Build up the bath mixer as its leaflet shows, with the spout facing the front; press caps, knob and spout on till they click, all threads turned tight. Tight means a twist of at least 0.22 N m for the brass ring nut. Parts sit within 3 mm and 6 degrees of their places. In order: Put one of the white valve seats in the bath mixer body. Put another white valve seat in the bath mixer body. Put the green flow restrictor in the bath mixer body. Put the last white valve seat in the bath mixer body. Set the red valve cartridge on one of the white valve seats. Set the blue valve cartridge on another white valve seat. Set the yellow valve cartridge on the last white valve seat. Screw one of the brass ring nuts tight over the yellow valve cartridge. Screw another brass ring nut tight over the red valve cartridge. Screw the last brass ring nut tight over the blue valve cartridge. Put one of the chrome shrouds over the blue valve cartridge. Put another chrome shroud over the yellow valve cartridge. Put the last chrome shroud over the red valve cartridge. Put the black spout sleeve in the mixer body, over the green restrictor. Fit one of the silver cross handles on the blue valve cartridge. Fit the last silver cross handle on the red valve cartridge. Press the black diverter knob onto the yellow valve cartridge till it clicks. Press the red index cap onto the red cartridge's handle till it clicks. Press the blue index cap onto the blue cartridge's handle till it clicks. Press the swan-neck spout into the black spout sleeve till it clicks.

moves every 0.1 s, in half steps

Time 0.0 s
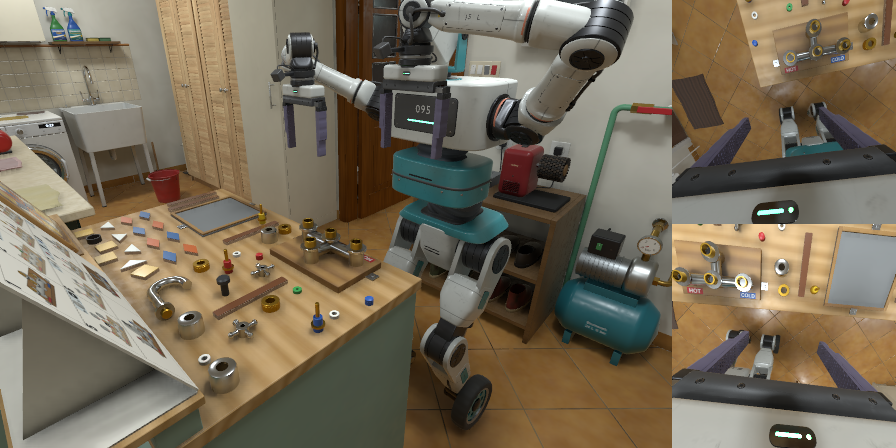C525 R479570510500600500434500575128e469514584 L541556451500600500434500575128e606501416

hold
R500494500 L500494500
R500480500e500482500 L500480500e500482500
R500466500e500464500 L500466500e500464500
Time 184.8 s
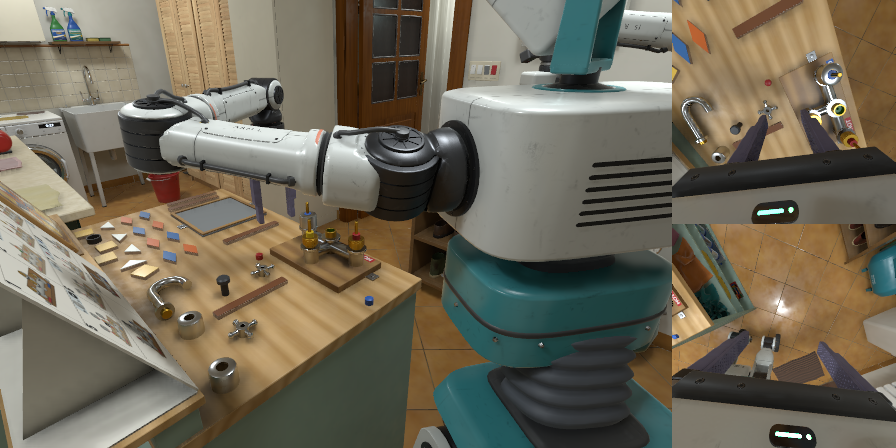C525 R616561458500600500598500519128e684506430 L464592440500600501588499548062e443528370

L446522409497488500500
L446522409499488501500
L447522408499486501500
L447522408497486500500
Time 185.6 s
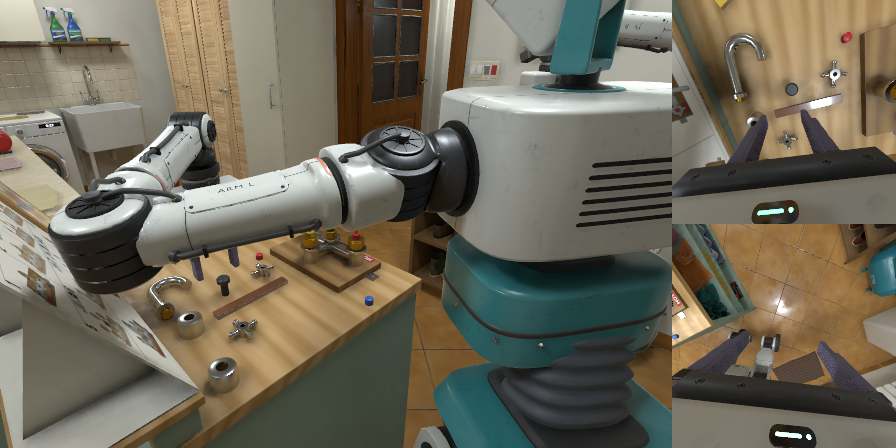C525 R616561458500600500598500519128e684506430 L441601400500600501576499565062e446545328

L447524411497488500500
L451526418500488500500
L468538447499492501500e526518458
L485546478499496501500e512512484
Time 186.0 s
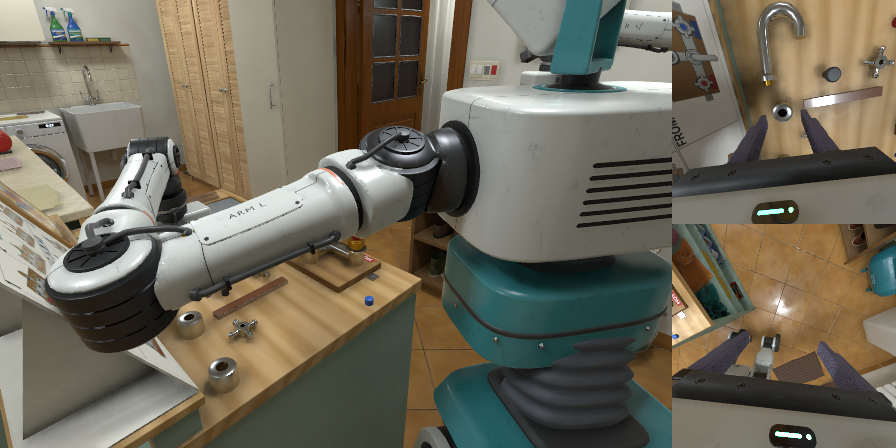C525 R616561458500600500598500519128e684506430 L432609386500600500572500570062e453550314

L496536496
L500518500
hold
hold
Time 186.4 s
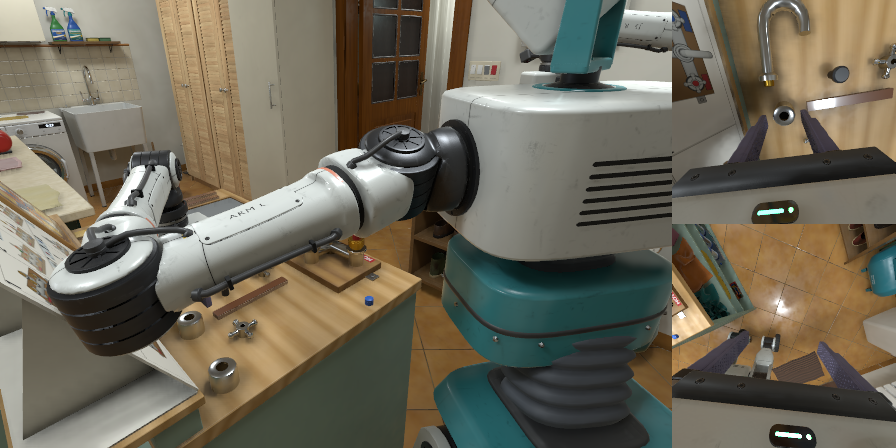C525 R616561458500600500598500519128e684505430 L432612385500600500571500570062e454550314

hold
L500518500
L500536500
L500540500
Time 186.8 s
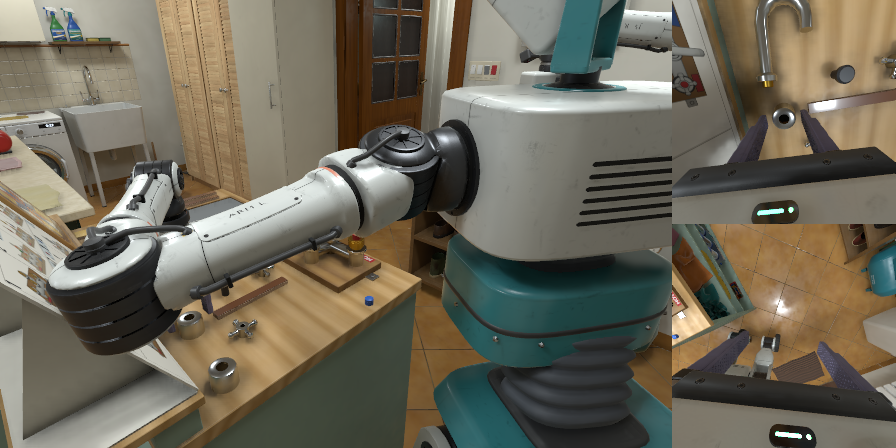C525 R616561458500600500598500519128e684505430 L432617385500600500571500570062e454550314

L500534500
L500520500
hold
hold
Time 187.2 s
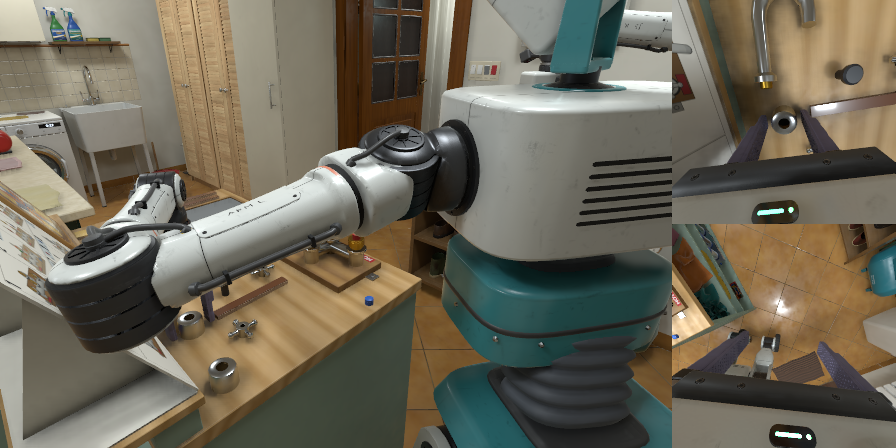C525 R616561458500600500598500519128e684505430 L432621385500600500571500570062e454550314

L500500500500500500475
hold
hold
hold
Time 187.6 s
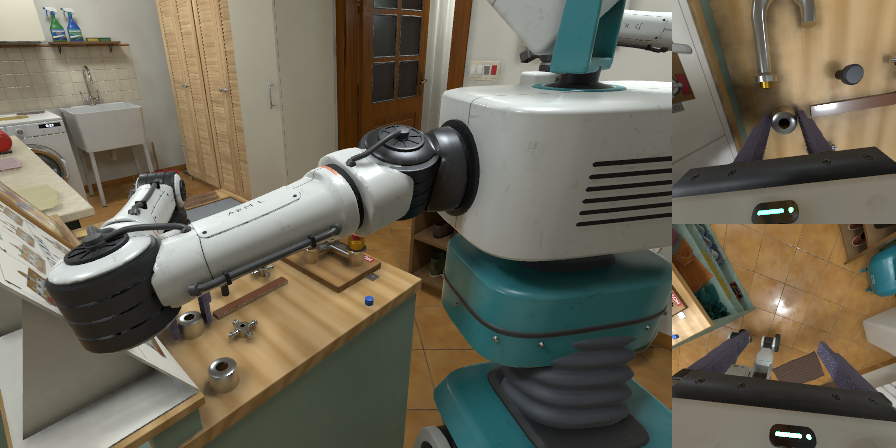C525 R616561458500600500598500519128e684505430 L432621385500600500571500570043e454550314

hold
hold
hold
hold
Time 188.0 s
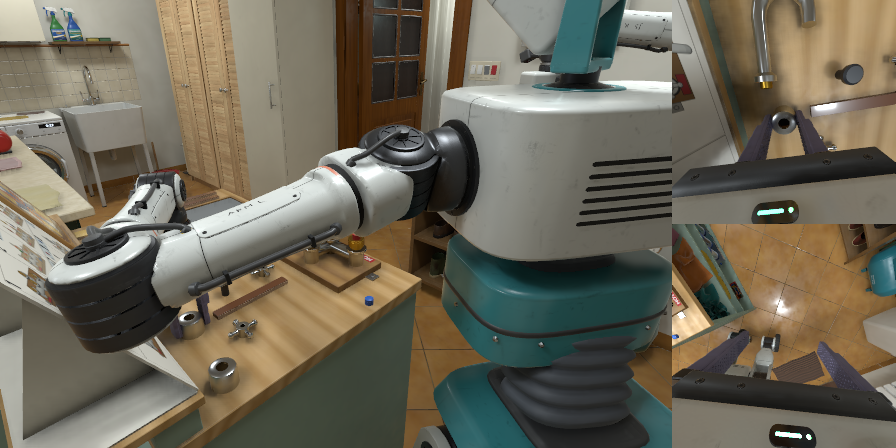C525 R616561458500600500598500519128e684505430 L432621385500600500571500570044e454550314

L506476506500500500490e499506504
L516456515
L535452536
L554458557
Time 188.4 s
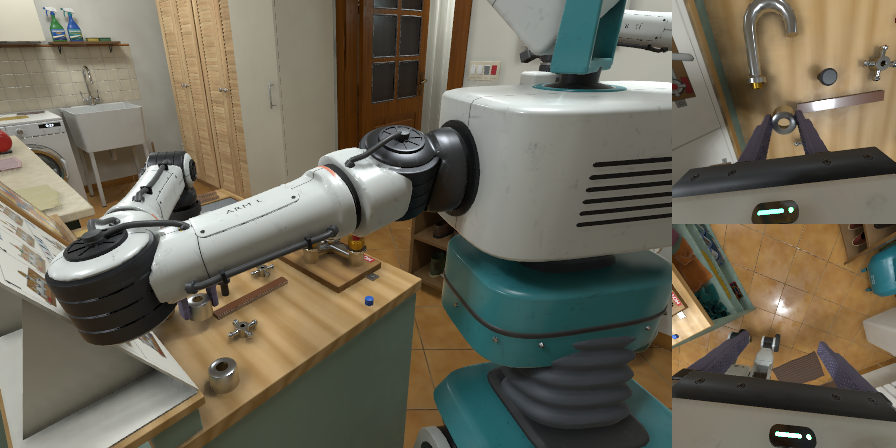C525 R616561458500600500598500519128e684505430 L436614389500600500571500570044e452549316

L562460568
L564460569
L562460568
L565462568
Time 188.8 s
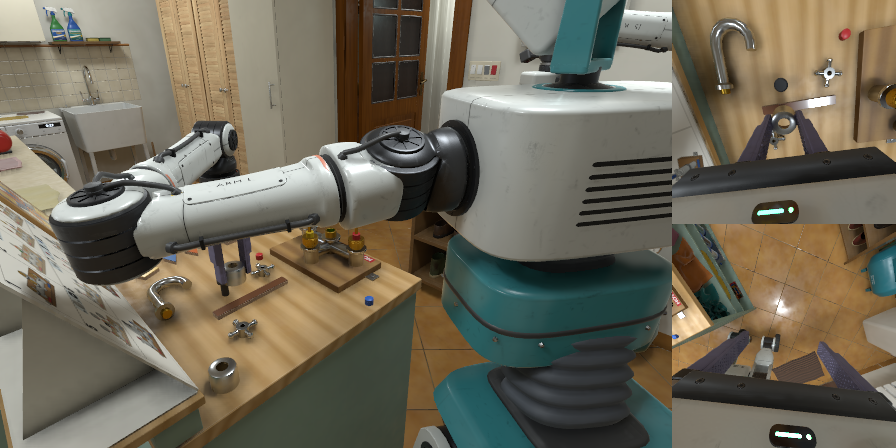C525 R616561458500600500598500519128e684505430 L451604406499600499571501570043e445544330

L565462568
L564460569
L564460569
L562462568
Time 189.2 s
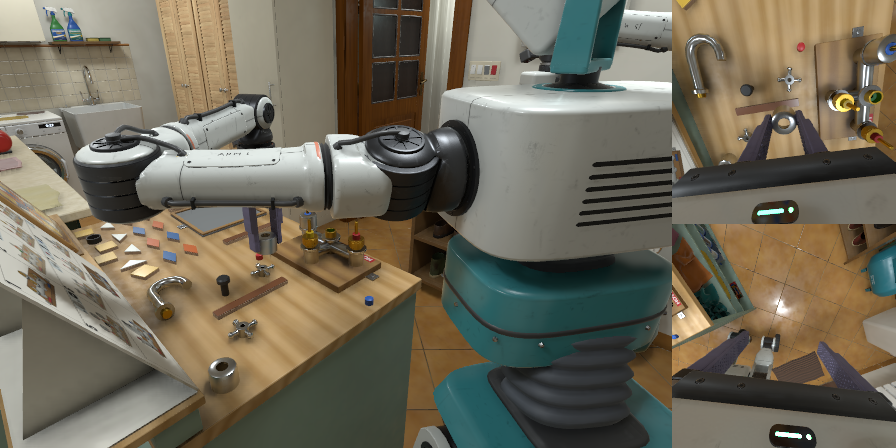C525 R616561458500600500598500519128e684505430 L464596419500600499571501570043e441536348

L562462568e502458588
L564460566e509450586
L562460568e516454587
L559466562e520462580
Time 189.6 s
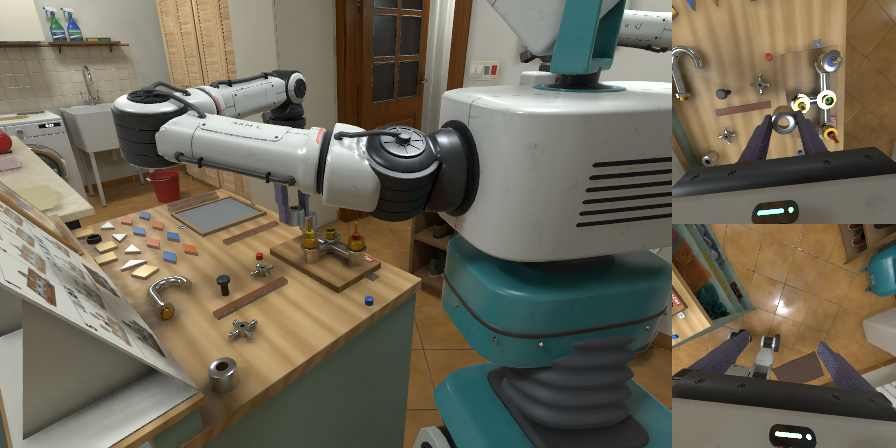C525 R616561458500600500598500519128e684505430 L477588434500600499571501570043e443526368

L545482548
L529496533
L513504515
L504506504
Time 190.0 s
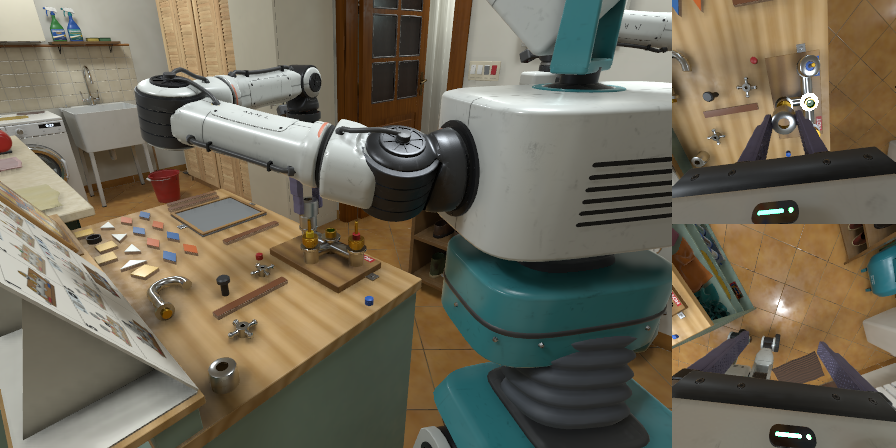C525 R616561458500600500598500519128e684505430 L485586442500600500571500570043e446522378

hold
L499502499
hold
hold
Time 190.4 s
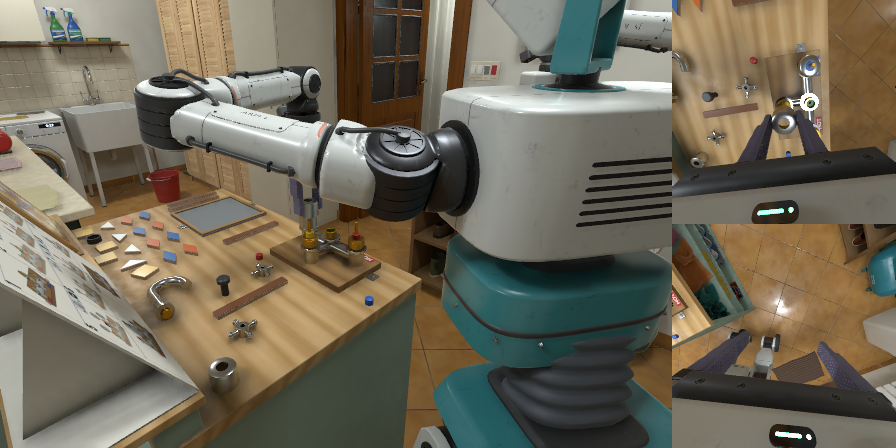C525 R616561458500600500598500519128e684505430 L485586442500600500571500570043e446523378

hold
L500524500
L500548500
L500558500
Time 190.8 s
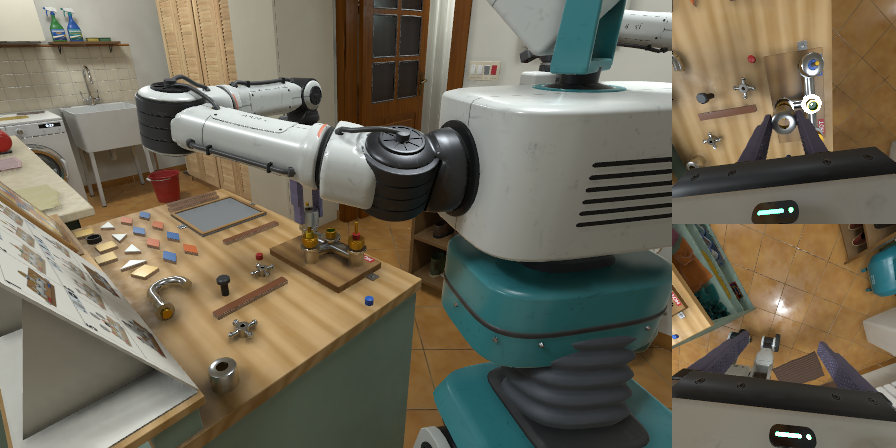C525 R616561458500600500598500519128e684506430 L485592442500600499571500570043e446524378

L500554500
L500546500
L500536500
L500530500
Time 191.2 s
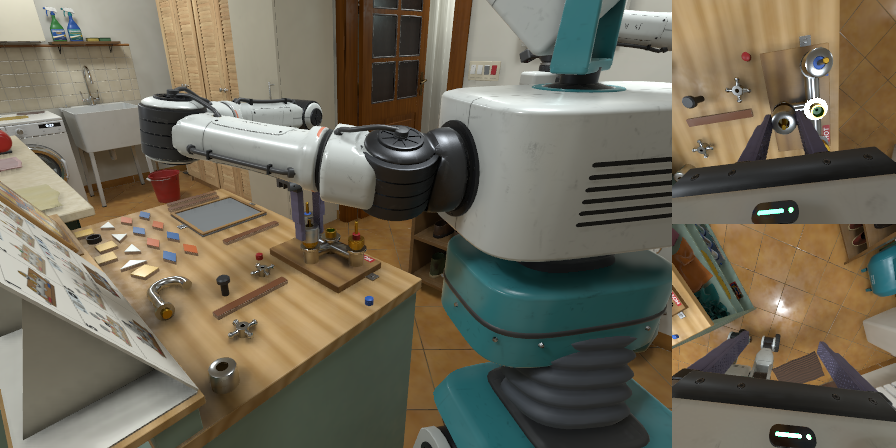C525 R616561458500600500598500519128e684505430 L485603442500600500571500570043e445528378

L500528500
L500518500
hold
hold
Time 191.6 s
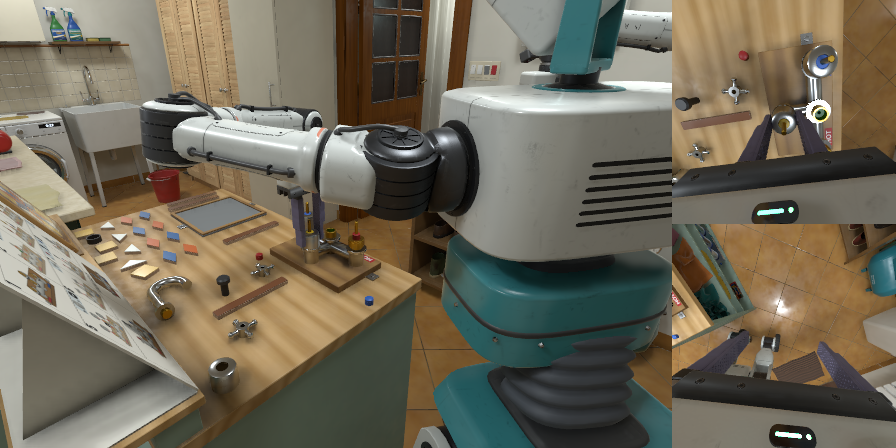C525 R616561458500600500598500519128e684505430 L485606442500600500571500570043e445529379

hold
L500498500500500500513
hold
hold
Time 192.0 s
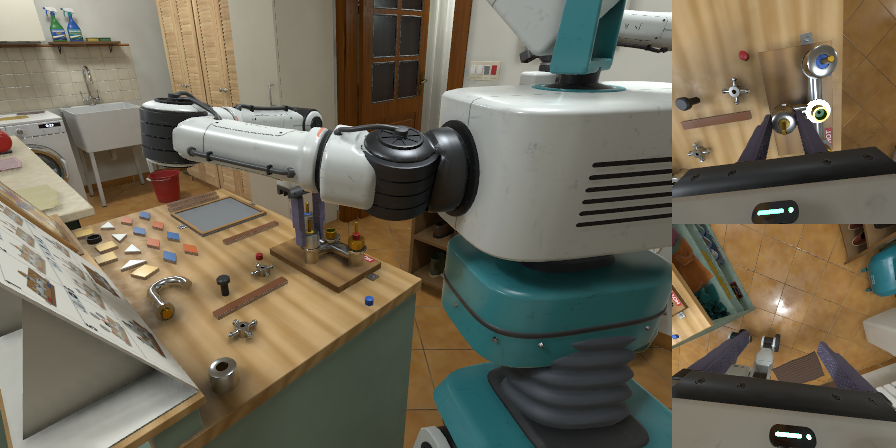C525 R616561458500600500598500519128e684505430 L485606442500600500571500570043e445529379

hold
hold
hold
hold
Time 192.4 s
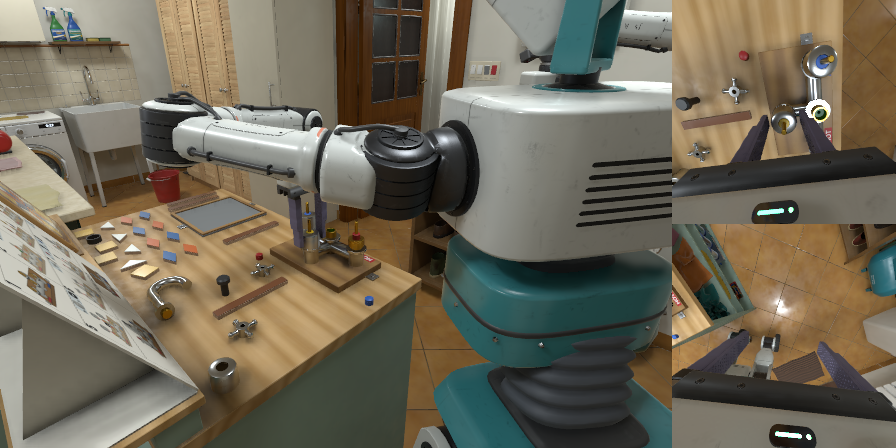C525 R616561458500600500598500519128e684505430 L485606442500600500571500570056e445529379

hold
L500474500e501488499
L500442500e500476492
L500418494500502500500e501474490
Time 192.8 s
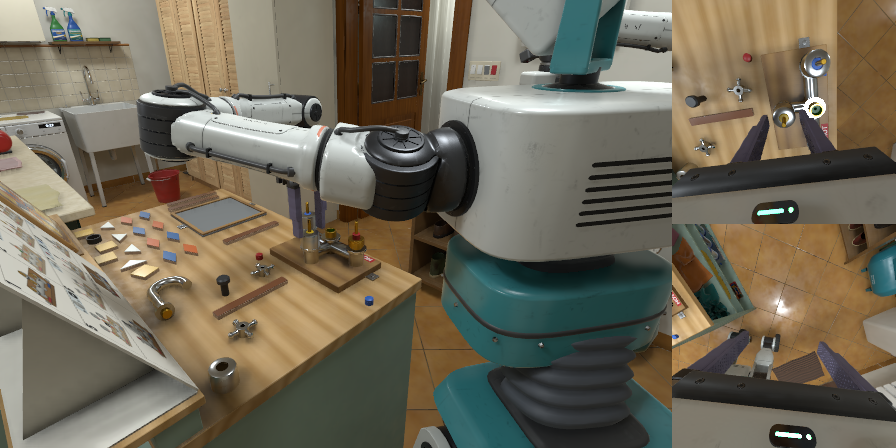C525 R616561458500600500598500519128e684505430 L484597442500600500571500570056e445526378

L494412486500504500506e498478482
L482432458500512500500
L469466429500520500500
L461500410497524500500
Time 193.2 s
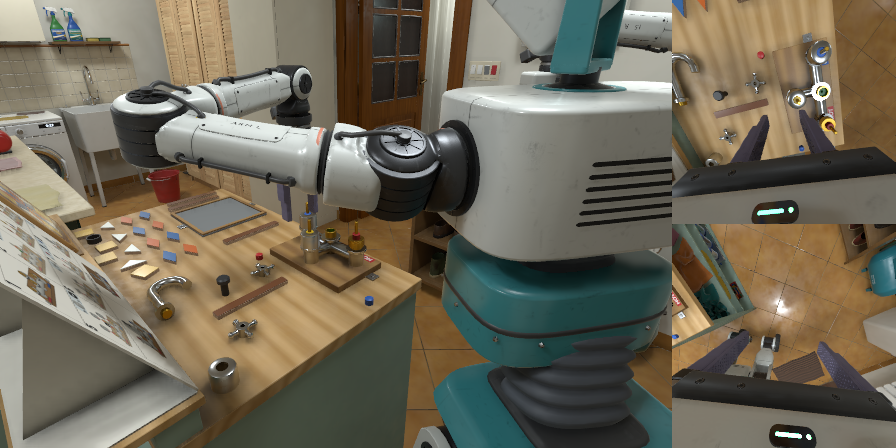C525 R616561458500600500598500519128e684505430 L481585433500600501577499564056e443526368

L458520408497526500500
L458530408499528501500
L460532406499528501500
L461532405497526500500
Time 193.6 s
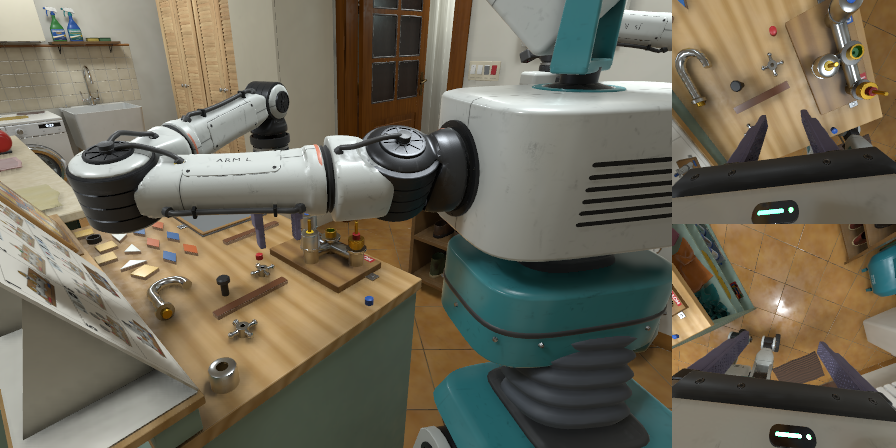C525 R616561458500600500598500519128e684506430 L471591410500600501590500544062e442537345

L460532406497526500500e526562392
L458530408499526501500
L461530408499526501500e549542394
L461530408497526500500e557514391
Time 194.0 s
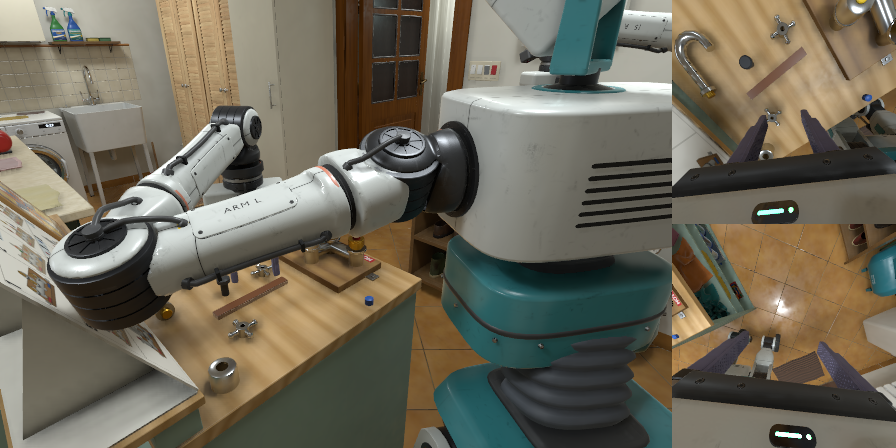C525 R616561458500600500598500519128e684506430 L462598390500600501597500526062e450549320

L463530406497526500500e567490392
L467530405499526501500e577476396
L475530402499528501500e587482403
L486528401499526501500e594496416
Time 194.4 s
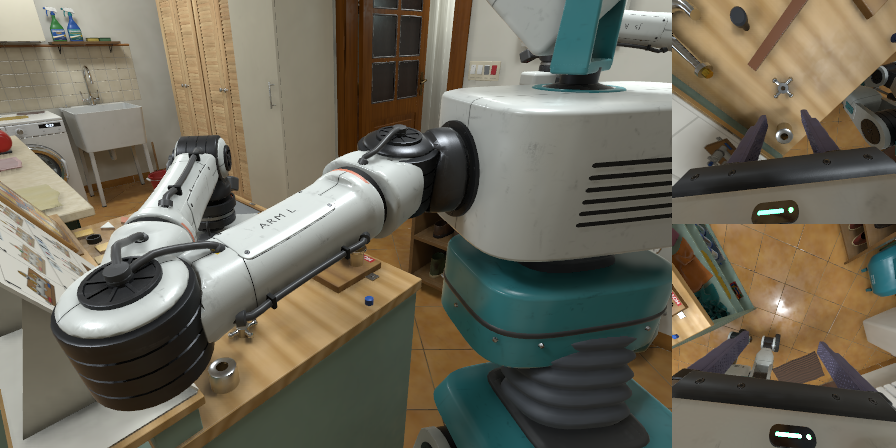C525 R616561458500600500598500519128e684506430 L456605369500600500600500506062e467546297

L497528408499524501500e596504429
L500530431500518500500e575502453
L500532459500512500500e546484472
L500524480e518478490
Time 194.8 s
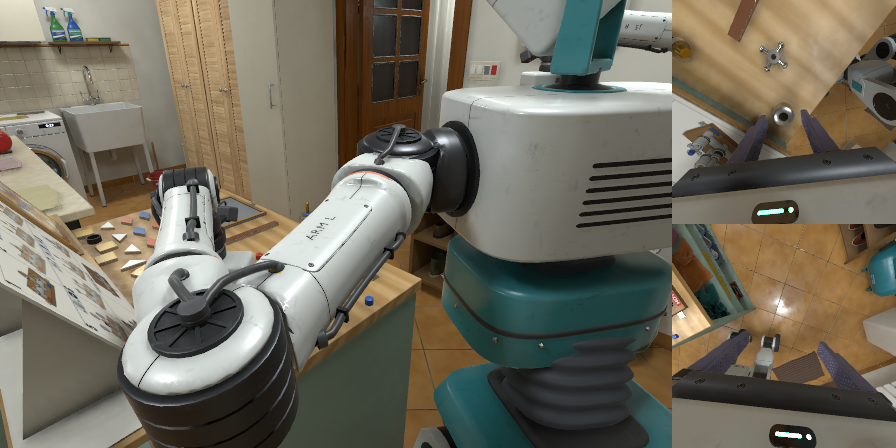C525 R616561458500600500598500519128e684506430 L456611355500600500600500494062e484546286

L500512494e503490500
Le499500501
hold
hold
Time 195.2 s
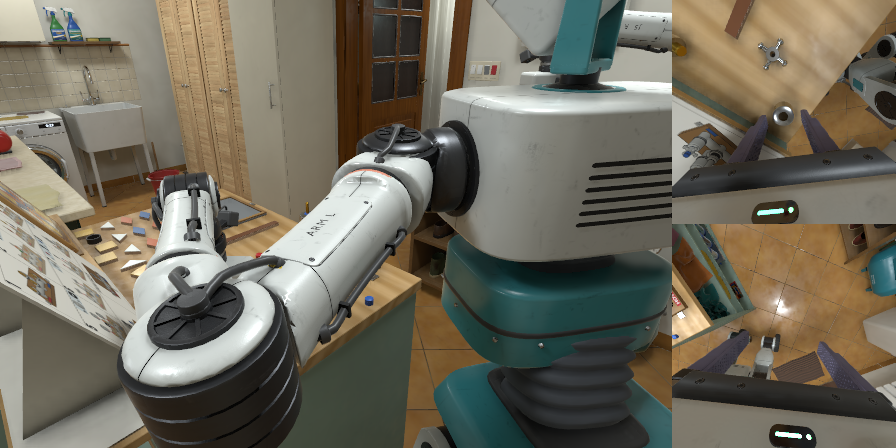C525 R616561458500600500598500519128e684506430 L456612355500600500600500494062e484544286

hold
hold
L500518500
L500536503e493492504
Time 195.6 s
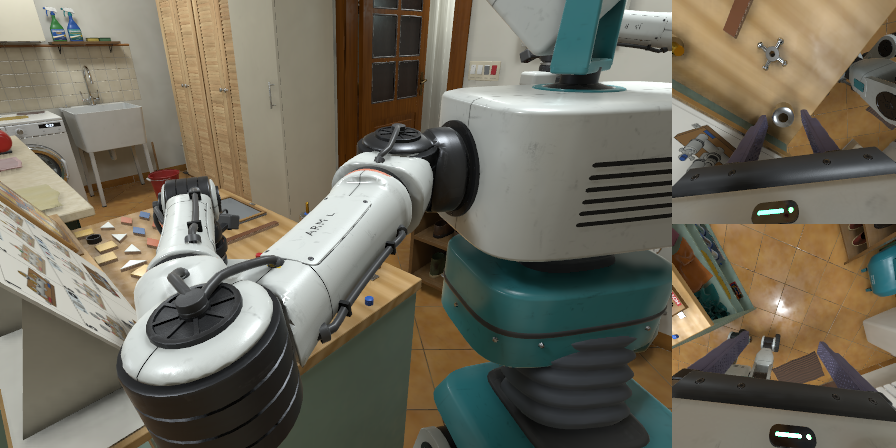C525 R616561458500600500598500519128e684505430 L456615355500600500600500494062e484545286

L499540501e489476506
L499536501e487470505
L500522500e493476502
Le499494501
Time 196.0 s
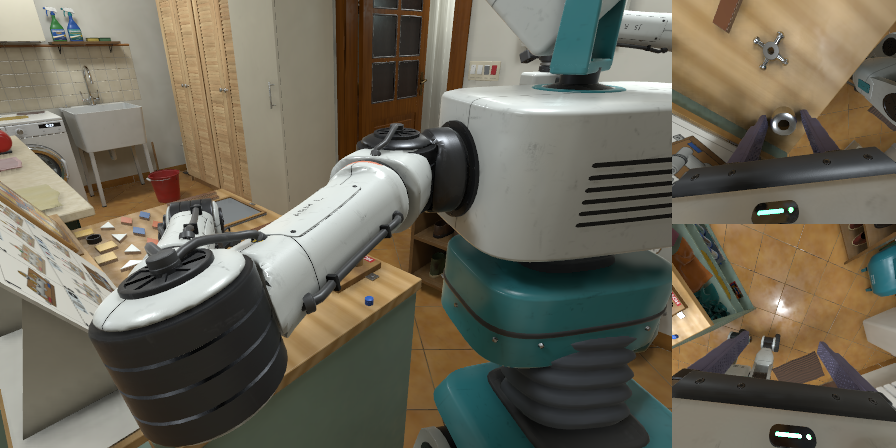C525 R616561458500600500598500519128e684506430 L456621356500600500600500494062e482539287

hold
L500498500500500500475
hold
L500500500
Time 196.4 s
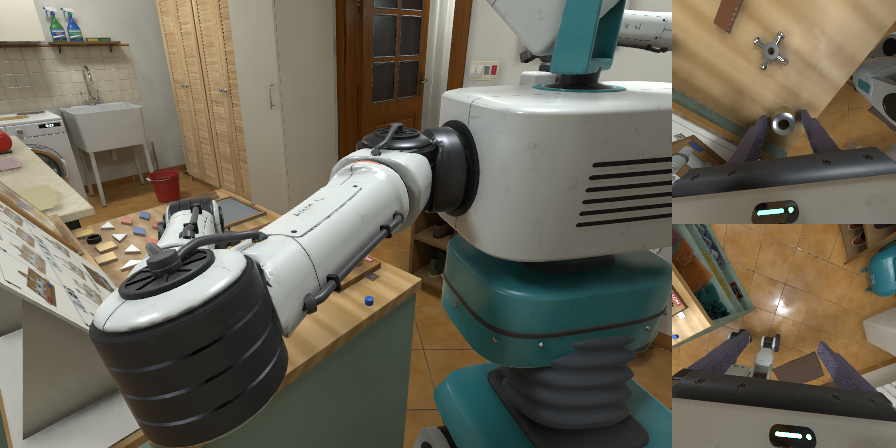C525 R616561458500600500598500519128e684505430 L456621356500600500600500494062e482539287

hold
hold
hold
hold
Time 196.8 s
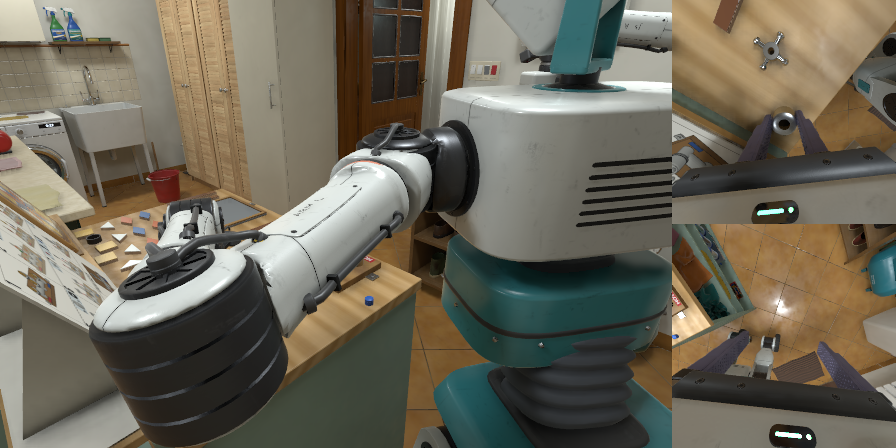C525 R616561458500600500598500519128e684505430 L456621356500600500600500494044e482539287

hold
hold
L500500500500500500490
hold
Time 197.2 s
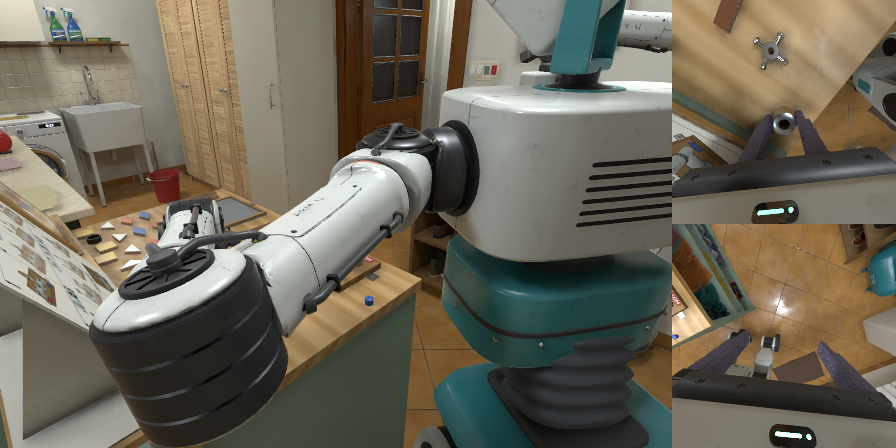C525 R616561458500600500598500519128e684505430 L456621356500600500600500494044e482539287

hold
L502478510
L502458524500498500500
L505458555500494500500
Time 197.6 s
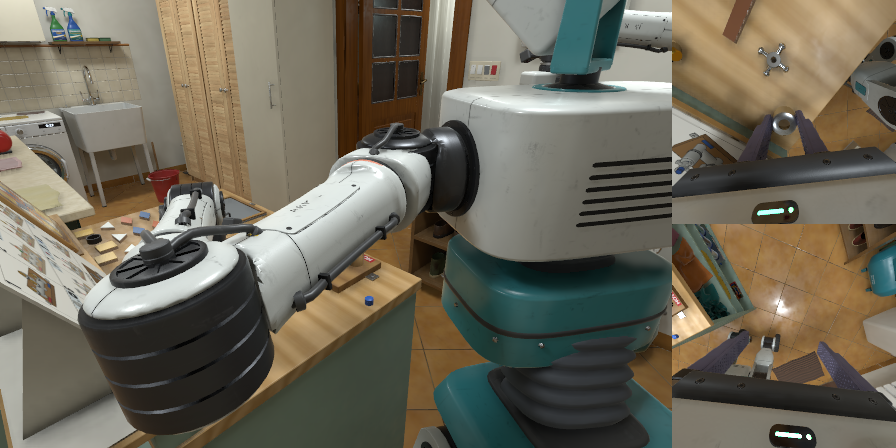C525 R616561458500600500598500519128e684505430 L456616358500600500600500495044e480538288

L509466583500490500500e419508556
L512470597500488500500e407510574
L516470599500488500500e410506586
L526468594501490499500e420502592
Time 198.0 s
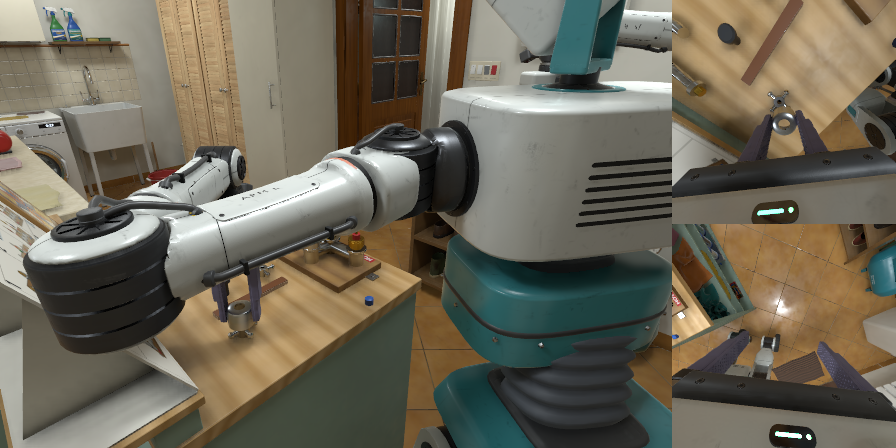C525 R616561458500600500598500519128e684505430 L458609378500600499600500503044e461540303

L536468593501488499500e430502594
L549470585500488500500
L556468581500488500500
L565468573501488499500
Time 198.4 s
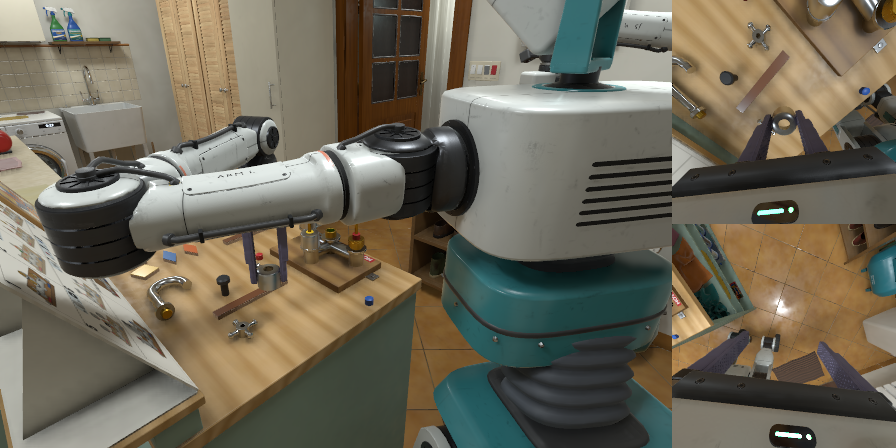C525 R616561458500600500598500519128e684505430 L470601399500600499599501513044e447539325

L568468571501488499500
L571470568501490499500
L572470569501488499500
L572470569501488499500
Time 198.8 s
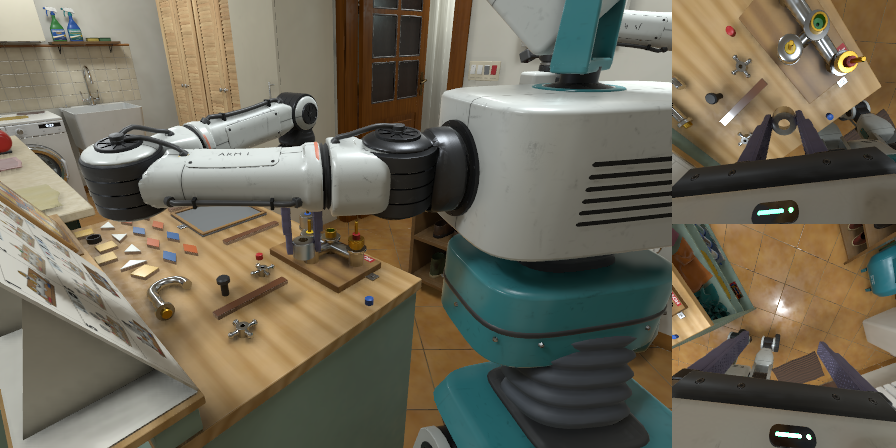C525 R616561458500600500598500519128e684505430 L486594414500600500598500522044e441536351

L569470569501488499500
L571468568501488499500e517476613
L571468568501490499500
L571468568500490500500
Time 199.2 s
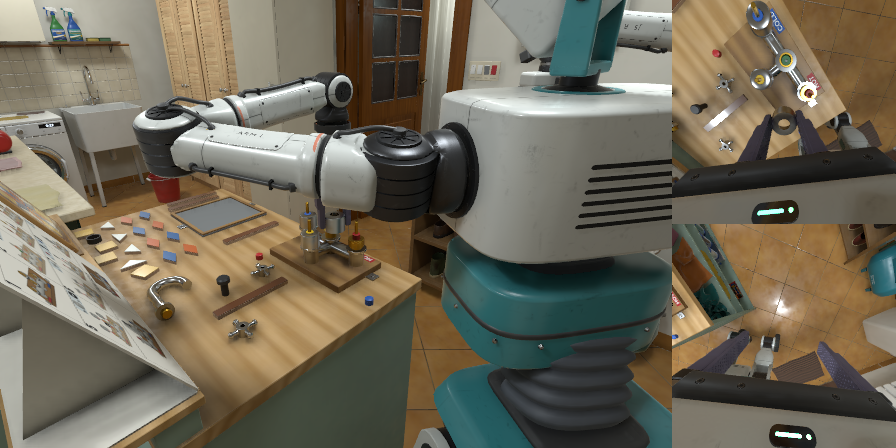C525 R616561458500600500598500519128e684506430 L501588429500600499595500530044e444531377

L568472565501490499500
L551488551501492499500
L532502533501494499500
L514508514
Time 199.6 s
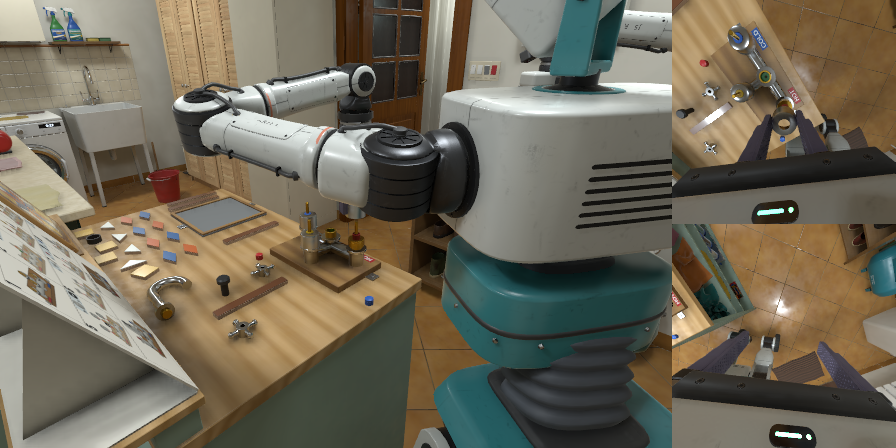C525 R616561458500600500598500519128e684506430 L511586438500600499594500535044e452529393

L504508504
hold
hold
hold
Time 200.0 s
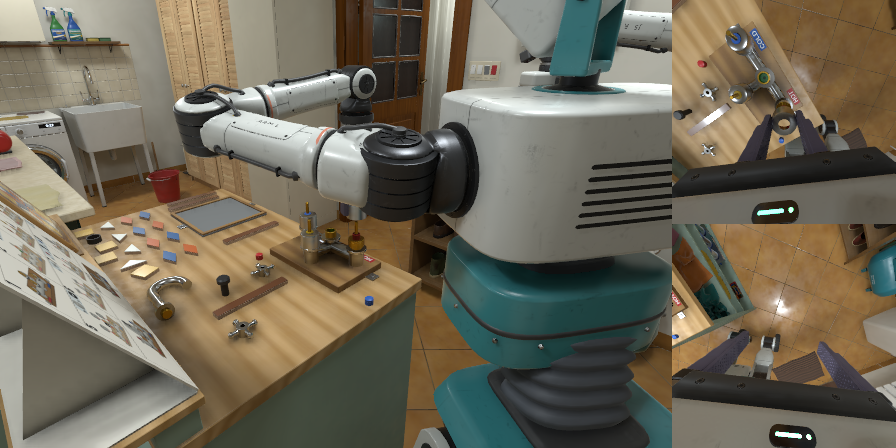C525 R616561458500600500598500519128e684506430 L511586439500600500594500535044e452529394

L500522500
L500546500
L500558500
L500556500
